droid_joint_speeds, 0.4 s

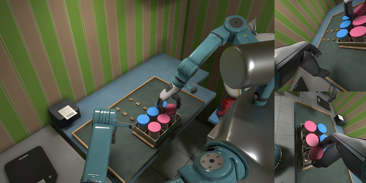R joints 127 29 -117 122 84 -51 50, 415 -59 126, -15 -17 -97, 69 69 -23, 51, tips 15 12 125, 21 79 125, 4 78 125. L joints 78 67 -58 121 79 -69 16, 483 247 164, -1 0 -100, -82 57 0, 65, tips 15 -7 124, 21 -87 125, 4 -87 125. Torso joints 258. Base. Camera 35 558 824, 53 -55 -64, -73 -68 -2

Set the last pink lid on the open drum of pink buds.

[-0.03, 0.04, -0.04, 0.07, -0.14, 0.02, 0.07, 0.62, 0.000, 0.000, 0.000, 0.000, 0.000, 0.000, 0.000, 0.000, 0.000, 0.00, 0.00, 0.00, 0.00, 0.00, 0.00, 0.00, 0.31, 0.000, 0.000, 0.000, 0.000, 0.000, 0.000, 0.000, 0.000, 0.000, 0.000, 0.000, 0.000, 0.000]
